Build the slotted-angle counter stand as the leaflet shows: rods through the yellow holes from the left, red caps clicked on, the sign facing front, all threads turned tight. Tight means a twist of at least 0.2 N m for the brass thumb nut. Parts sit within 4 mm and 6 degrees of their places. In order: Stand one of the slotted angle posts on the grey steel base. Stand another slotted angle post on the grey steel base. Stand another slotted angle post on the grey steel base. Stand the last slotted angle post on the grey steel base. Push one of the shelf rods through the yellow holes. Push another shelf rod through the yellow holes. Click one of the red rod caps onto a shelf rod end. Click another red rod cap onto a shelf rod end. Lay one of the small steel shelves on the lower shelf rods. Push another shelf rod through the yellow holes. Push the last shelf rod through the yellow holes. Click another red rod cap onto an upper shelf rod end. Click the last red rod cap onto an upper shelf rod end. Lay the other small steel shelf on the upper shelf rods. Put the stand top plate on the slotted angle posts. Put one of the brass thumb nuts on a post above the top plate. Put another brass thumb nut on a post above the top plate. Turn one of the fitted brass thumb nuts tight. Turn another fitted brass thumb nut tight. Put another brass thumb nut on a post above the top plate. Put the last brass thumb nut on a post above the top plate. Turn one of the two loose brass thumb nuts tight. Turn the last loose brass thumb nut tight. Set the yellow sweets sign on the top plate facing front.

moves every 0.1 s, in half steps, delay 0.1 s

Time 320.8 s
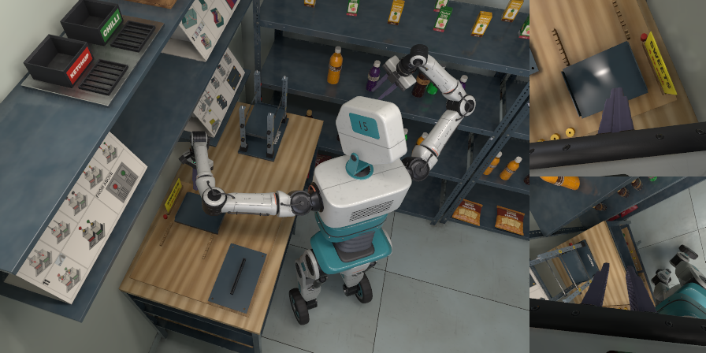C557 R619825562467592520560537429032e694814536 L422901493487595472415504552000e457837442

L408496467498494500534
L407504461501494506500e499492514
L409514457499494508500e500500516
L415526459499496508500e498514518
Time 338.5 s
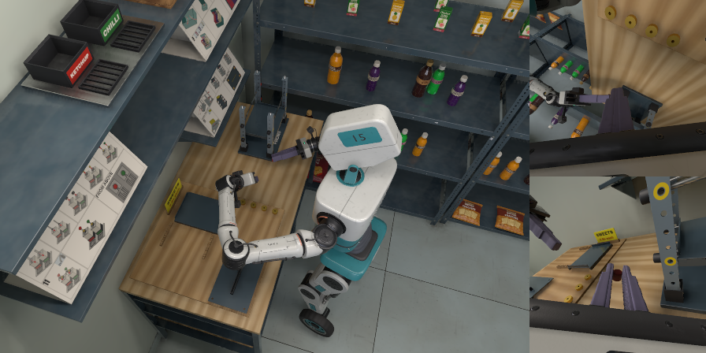C557 R513906543405522478492552585017e653889564 L495891506543568560415552502000e477837393

R519488550484502500500e522482498 L514490555517496488500
R521486548484502500500 L516492553517498488500
R523480564480500498500 L522486572521498486500
R525468586474500497500 L526482596526496481500
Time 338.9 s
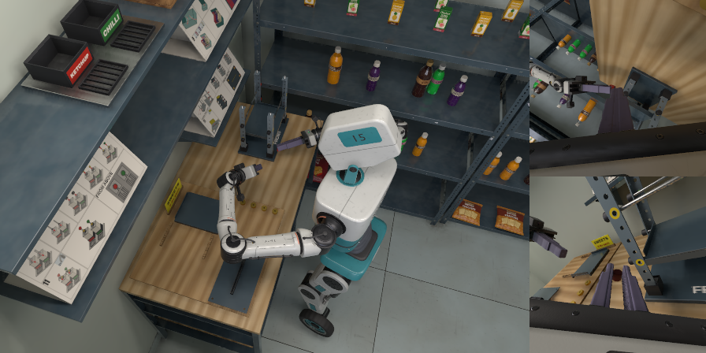C557 R518903555405519476493563577017e657888562 L498889519548555568420560507000e475843400

R536460591470508497500 L529482608528494479500
R547456584470516497500 L529482608528494479500
R557460580472522497500 L523484584524496483500
R559468584472524499500 L514488557517496488500
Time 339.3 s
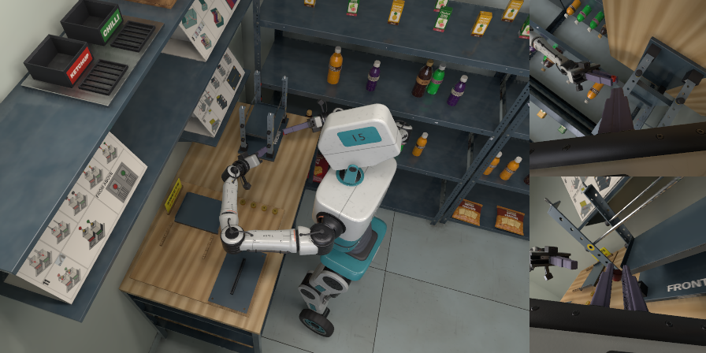C557 R528894574403516480500579562017e663885559 L505885542553533579430569518000e475856415

R560472588470522501500 L507494529
R556474593468522501500 L503498510504498498500
R552476595466520502500
R546476598466518504500 L500500498500500500500
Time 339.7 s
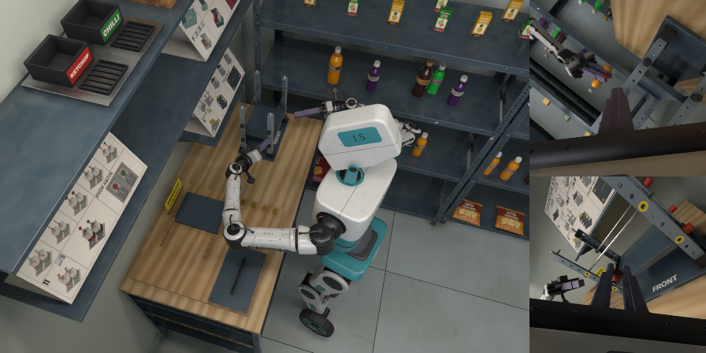C557 R541887594401513493509591541017e668884555 L506883547553526581433571521000e476859418

R531478601466516504500
R511484601468516503500
R471496590472512501500
R434510575476508499500
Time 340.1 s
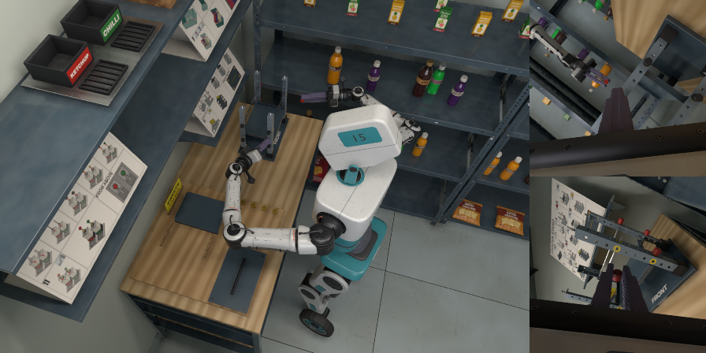C557 R546883616400509501509598515017e663880563 L506883547553526581432571521000e476859418

R422506563480508500500
R427494552482506502500
R440488541486504501500 L500500500
R466494522
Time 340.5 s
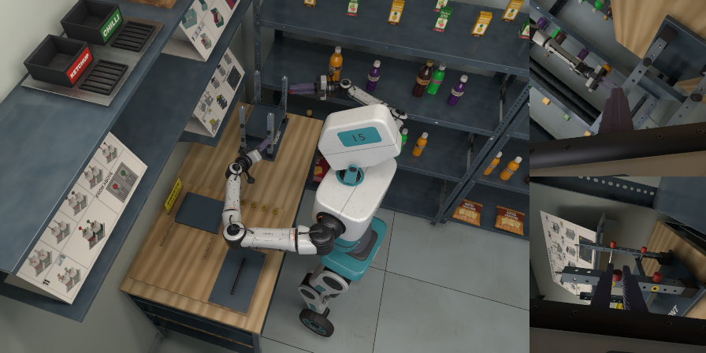C557 R530883629400508502508600499017e648877574 L506883547552526581432571521000e476859418

R490502503498502498500
hold
R500500498
R498500498 L500500502
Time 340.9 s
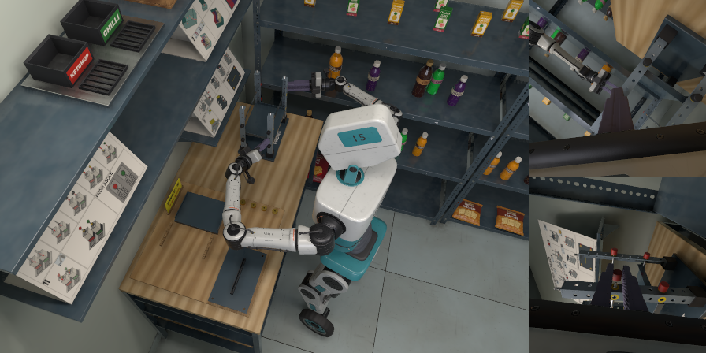C557 R528882631400509503508600497017e647876575 L506883547553526581432571521000e476859418

R495500494 L503502512
R495500490 L506502519
R495502490 L506504521
R495502490 L506504517
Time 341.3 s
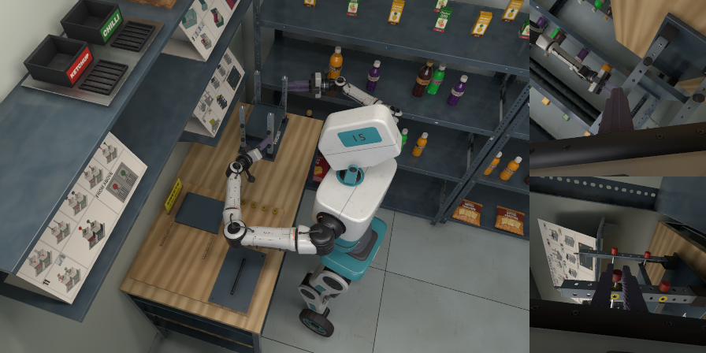C557 R527882630400509503509600497017e648876575 L507884550553526581433571521000e477860421

R497502488 L503502510
R497500488
R497500490
R497500492
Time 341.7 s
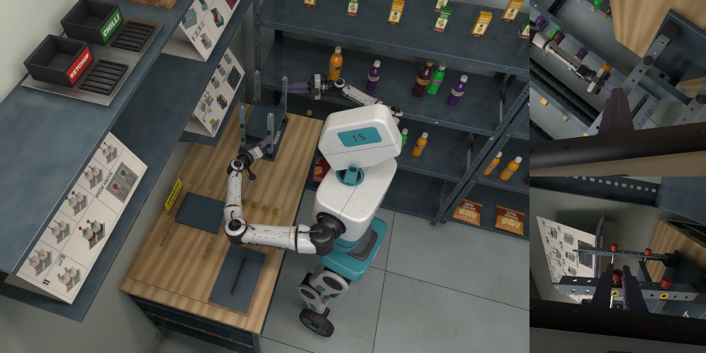C557 R526883627400509503509600497017e649876574 L508884552553526581433571521000e477860423

hold
R500500498
hold
hold
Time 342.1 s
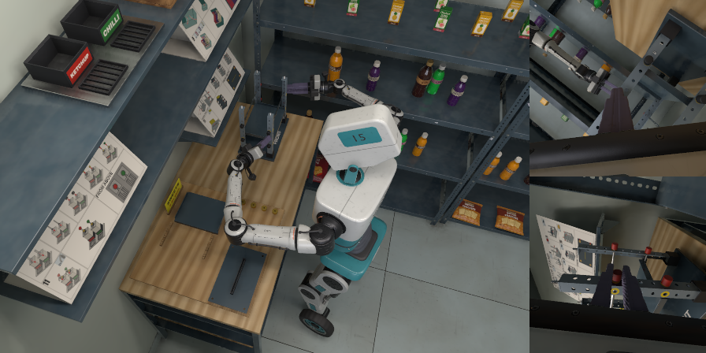C557 R526883626400509503509600497017e649876574 L508884552553526581432571521000e477860422

L503500508
L506500515
R500500498 L506500515
R497500494 L503500512
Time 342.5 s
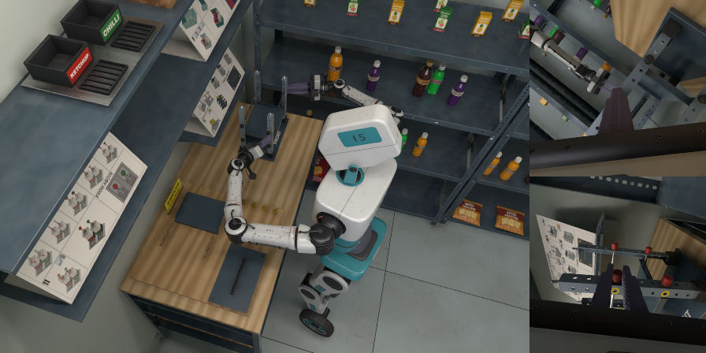C557 R526883626400509503509600497017e649876574 L508884554553526581433571521000e477860425

R497500490 L501500510
R496500484 L505500514
R494502479 L508500515
R491502473 L508500517
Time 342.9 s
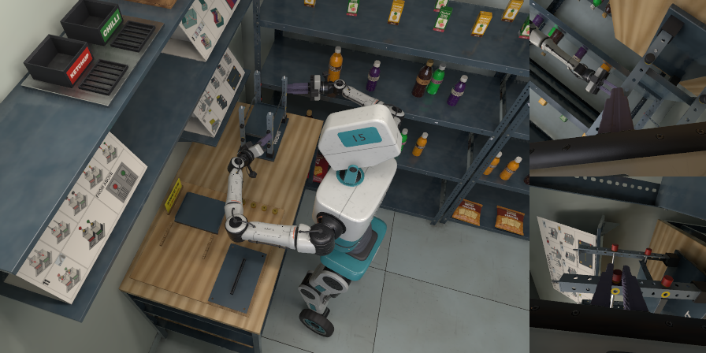C557 R526882627401509506508600498017e650876574 L508884555552526581432571521000e478860426

R491502473 L510500517
hold
R494502481 L509500509
R494502485 L506500501
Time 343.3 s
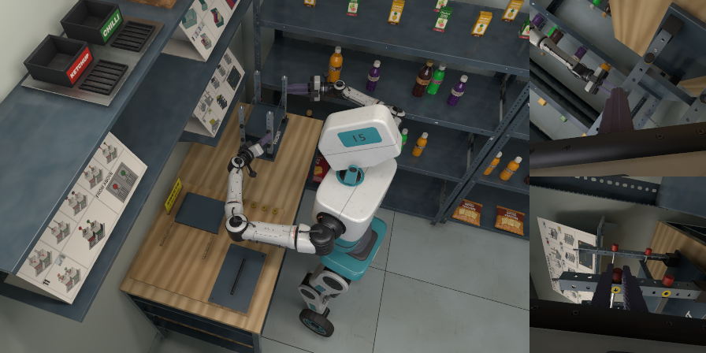C557 R526882626401509507509600498016e650876574 L508884555552526581432571521000e478860426

R497502492 L503500494
R500502498 L501500488
R503500506 L496500484
R503500510 L494500481
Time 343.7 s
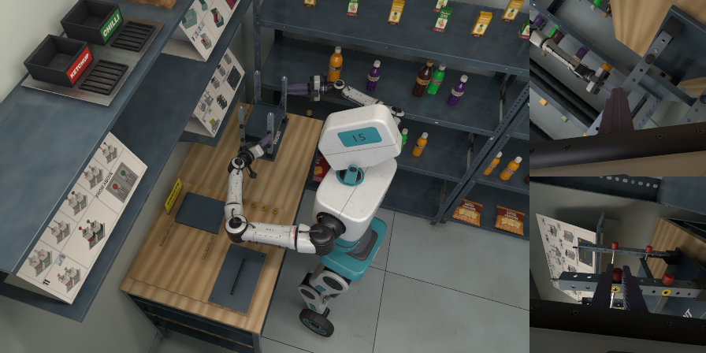C557 R525882626400509503509600497016e649876574 L508884553552526581432571521000e477860423

R503500512 L494500481
R503500514 L494500483
R503500514 L499500490
hold
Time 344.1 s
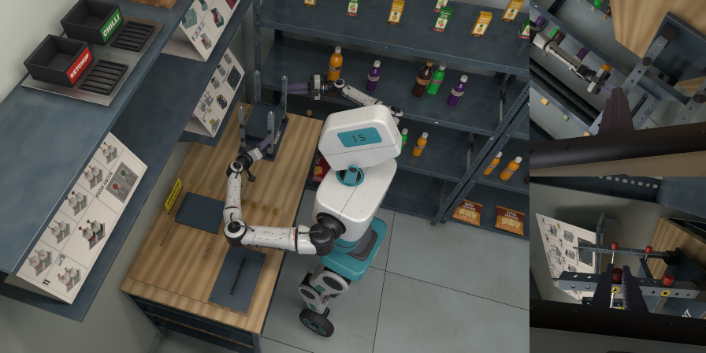C557 R525882626400509502509600497016e648876574 L507884549552526581432571521000e476859420

hold
hold
hold
hold
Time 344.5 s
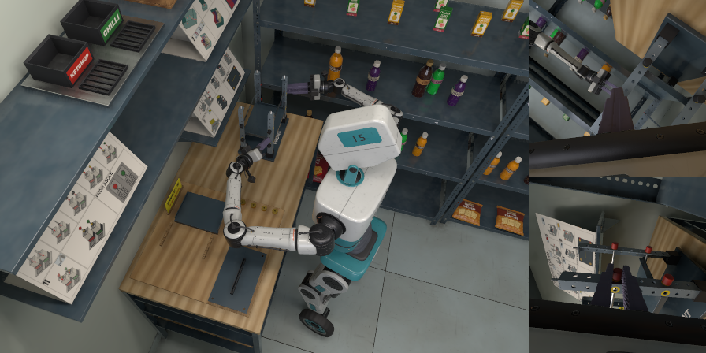C557 R525882626400509502509600497016e648876575 L507884549553526581433571521000e476859420

L500502504
hold
hold
L502500502
hold
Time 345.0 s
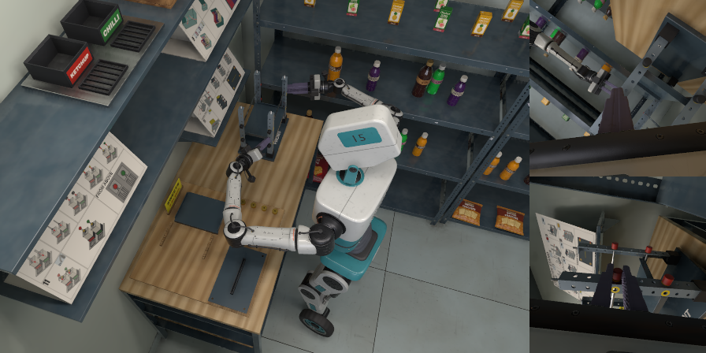C557 R525882626400509502509600497016e648877575 L507884549553526581433571521000e476860420

R503500508 L491508487495502507518
R500500502 L474520461486508516500
R500500498500502500515 L464526443480512522500
R500500498500502500500 L459530438478512524500
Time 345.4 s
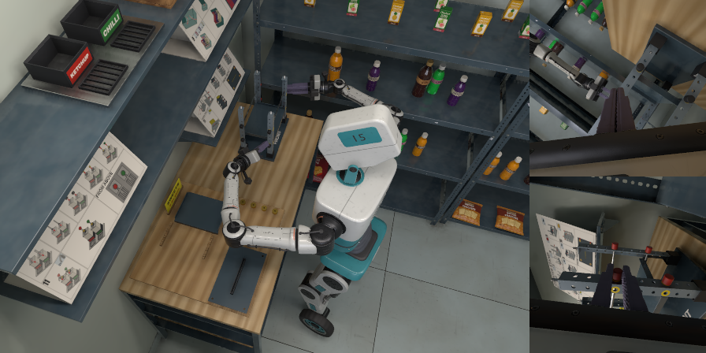C557 R526882626400509503509600497016e649876574 L502888542553538576426565519018e475853417

L459530436478512524500
L459528434478512524500
L461528436476512525500
L459530436477512527500
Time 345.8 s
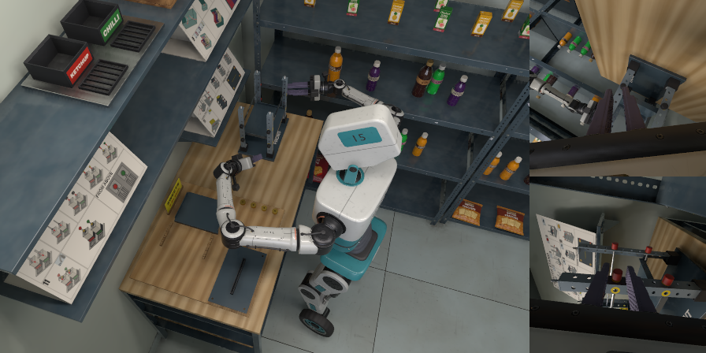C557 R525882626400509503509600497031e649876574 L493894527550560563417553516018e475844412

R508500501 L459530436479512526500
R523498504 L457528434478512524500
R532498503 L457526434476514525500
R535498504 L457526436476512525500
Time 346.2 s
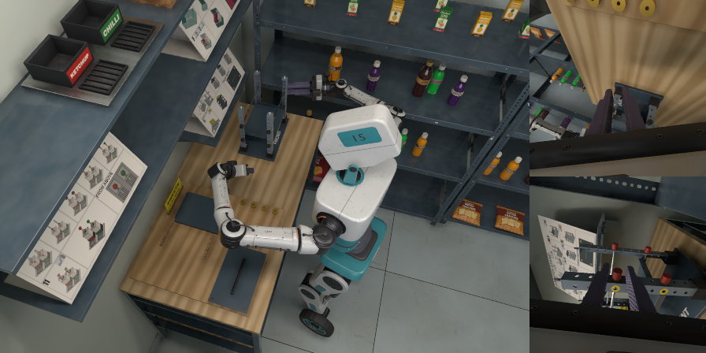C557 R530882626400509504509600497031e652875573 L483901513542578547409538517018e475837409

R526498503 L457526436478512524500
L457526434478512524500
L455526434476512525500
L455526434476512525500
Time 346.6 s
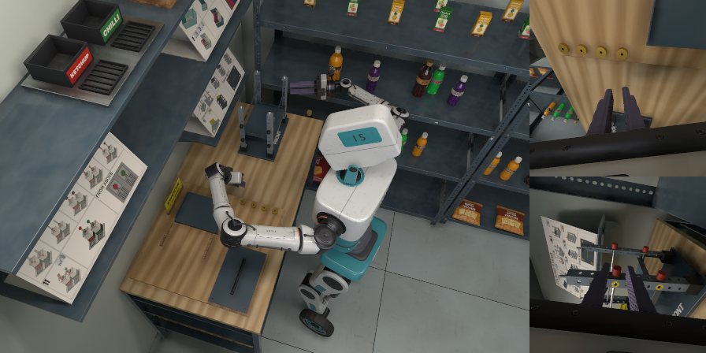C557 R533882627400509503509600497031e654875572 L473906498529591530405524520018e476832407

L455524434478512524500
L455524434478512524500
L455524434477512527500
L455522434477512527500
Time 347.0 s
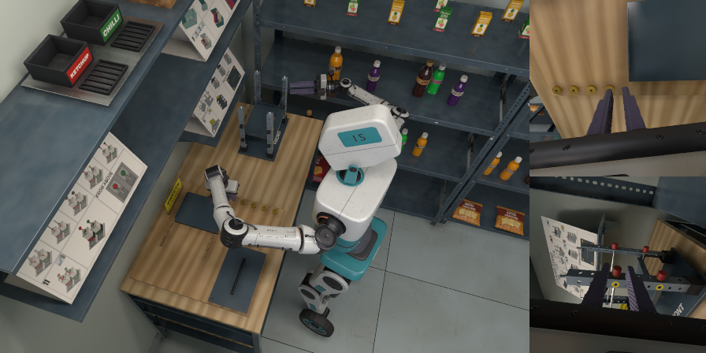C557 R533882627400509503509600497031e654875572 L463912483512599512404509526018e477828406

L462518444480510520500
L472514459485508514500
L483508476493504509500
L493502491496502504500
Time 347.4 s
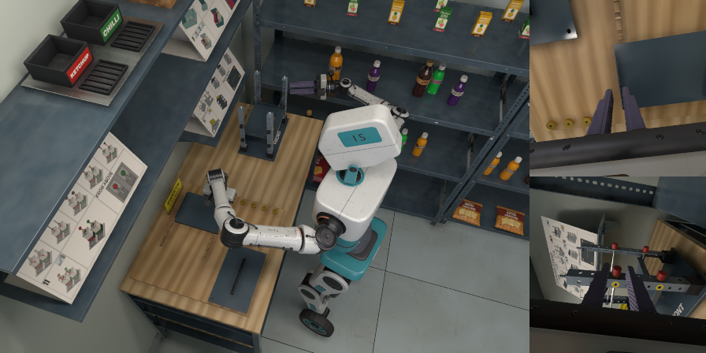C557 R533882627400509503509600497031e654875572 L456915474501600501405500531018e477827404

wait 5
L500500500
hold
hold
L500524498
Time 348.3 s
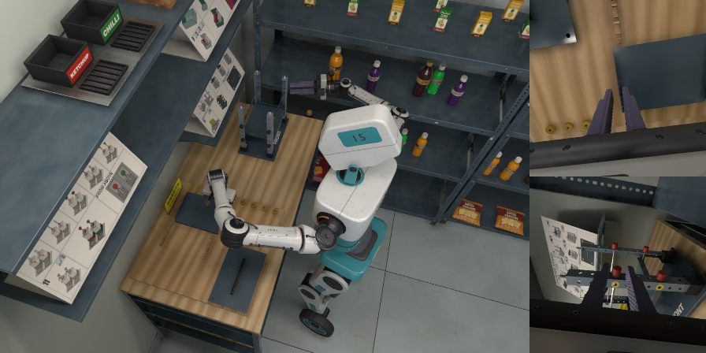C557 R533882627400509503509600497031e654875572 L456915474500600500405500531018e477826405

L500546498
R500500500 L500548498500498500500
L498538500
L500530500
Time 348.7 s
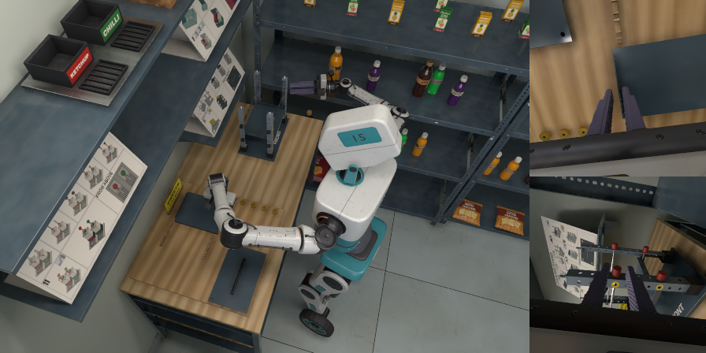C557 R533882627400509503509600497031e654875572 L456923473500600500405500531018e476831406

L500524500
L498522500
L498518500
L500512500
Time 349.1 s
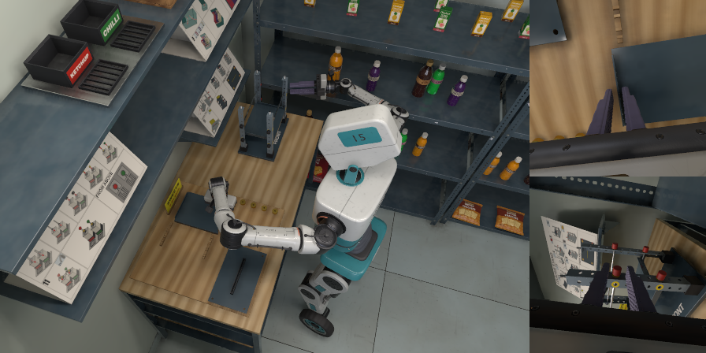C557 R533882627400509503509600497031e654875572 L456929473500600500405500531018e476833407

hold
hold
L502502500500500500482
hold
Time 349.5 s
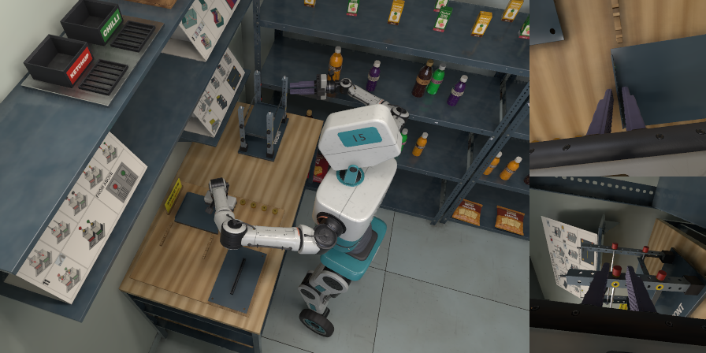C557 R533882627400509503509600497031e654875572 L456930473500600500405500531018e476833407

hold
hold
hold
hold
R512508463500500498500 L500490500
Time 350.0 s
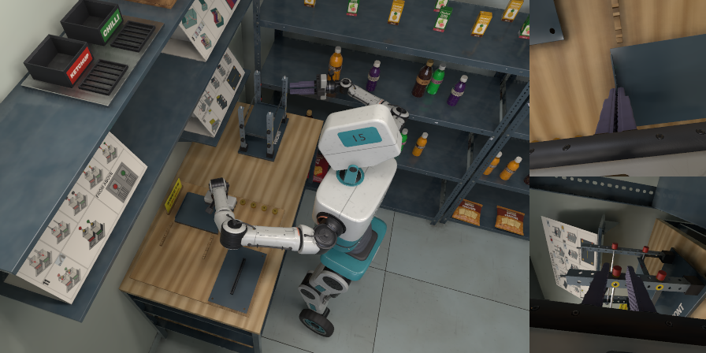C557 R533882627400509503509600497031e654875572 L456930473500600500405500531003e476833407

R526516425500498496500e552508460 L500476500
R527518411498498496500 L500454498
R517514410498498496500 L500434500502502502500
R491504412 L504420498502508502500
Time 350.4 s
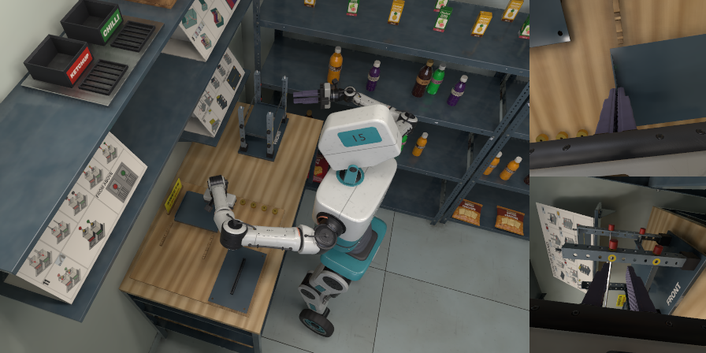C557 R538885609401512503512599496031e666876563 L456921473501600500405501531003e477830405

R463492419500500502500 L507408491500516502500
R442484430503500506500 L511402487500522502500
R436480442503500506500 L515398486500524502500e519452474
R458486466 L517398486500526502500
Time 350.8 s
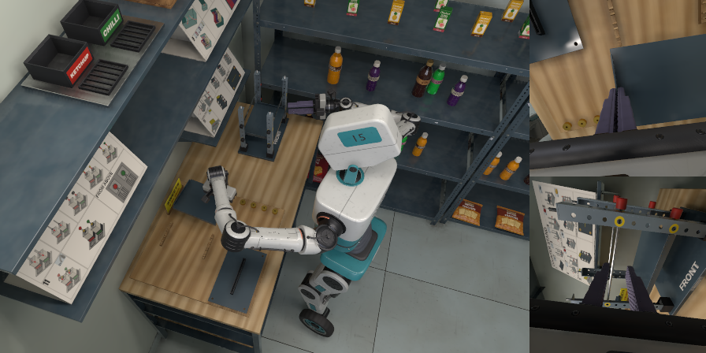C557 R526882593400509503509600497031e664873565 L459900470501600501411501545003e480821399

R487496489500500502500 L517396486500526502500
L516396484500526502500
L516396484500526502500
R500500500 L515398486500524502500
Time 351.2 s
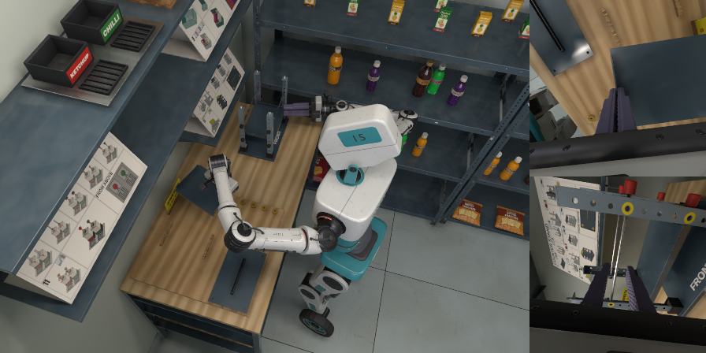C557 R525882591400508503508600497031e663873566 L463877467501600500422501563003e484813395

L515398486500524502500
L517398486500526502500
L516398484500526502500
L514400484500524502500e522464502
